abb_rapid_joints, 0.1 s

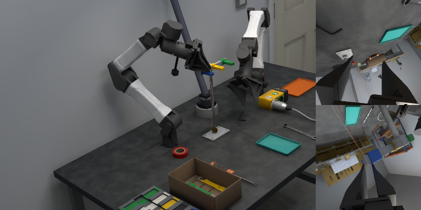R joints 17 -50 102 62 71 8, 204 -192 334, 73 56 -40, -50 83 26, 18. L joints 65 -26 141 17 93 -39, 224 35 108, 36 -66 -66, 87 -1 49, 75. Camera 1436 -1501 1056, -69 58 -43, 68 73 -11
T_ROB_R: MoveAbsJ [17.3,-49.9,102.4,62.4,71.4,8.2], vmax, fine, tool0;
T_ROB_R: g_MoveTo 18.0;
T_ROB_L: MoveAbsJ [64.6,-26.4,140.7,17.3,92.6,-38.5], vmax, fine, tool0;
T_ROB_L: g_MoveTo 75.0;

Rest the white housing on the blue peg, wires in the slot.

T_ROB_R: MoveAbsJ [14.7,-48.9,99.8,64.3,70.4,7.8], vmax, fine, tool0;
T_ROB_R: g_MoveTo 24.0;
